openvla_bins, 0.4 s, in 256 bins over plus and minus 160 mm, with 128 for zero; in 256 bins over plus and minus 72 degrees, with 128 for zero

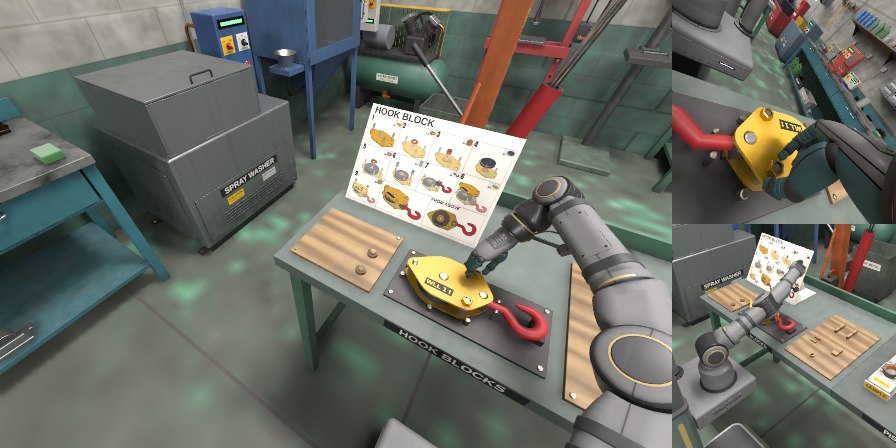R 320 110 642, 0 72 69, -97 17 -18, 16, tips 13 20 104, 13 60 106, 5 36 62. Base. Camera 589, 0 -72 -70

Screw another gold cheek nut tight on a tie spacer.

128 128 128 128 128 129 30 128 131 128 128 123 128 128 128 128 128 128 128
